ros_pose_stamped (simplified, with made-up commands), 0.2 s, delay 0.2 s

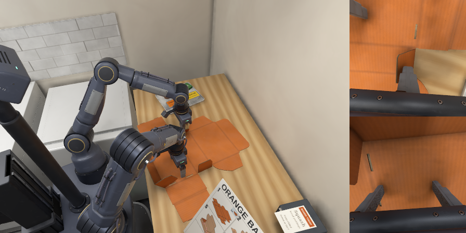R 417 -45 15, 1 0 -100, 0 100 0, 99. L 523 110 62, 0 0 -100, 1 100 0, 0. Base. Camera 209 -588 933, 26 65 -72, 90 -43 -6
right_pose: {position: {x: 0.4172, y: -0.0453, z: 0.0148}, orientation: {x: 0.001, y: 1.000, z: 0.000, w: 0.003}}
right_gripper: {position: 0.0989}
left_pose: {position: {x: 0.5227, y: 0.1099, z: 0.0620}, orientation: {x: -0.007, y: -1.000, z: 0.001, w: 0.001}}
left_gripper: {position: 0.0000}
base: {forward: 0.0000, left: 0.0000, turn_left: 0.000}

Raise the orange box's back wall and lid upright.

right_pose: {position: {x: 0.4162, y: -0.0461, z: 0.0023}, orientation: {x: 0.000, y: 1.000, z: -0.001, w: 0.000}}
right_gripper: {position: 0.0995}
left_pose: {position: {x: 0.5367, y: 0.1311, z: 0.1019}, orientation: {x: -0.007, y: -0.999, z: -0.002, w: 0.037}}
left_gripper: {position: 0.0360}
base: {forward: -0.0001, left: -0.0001, turn_left: 0.000}
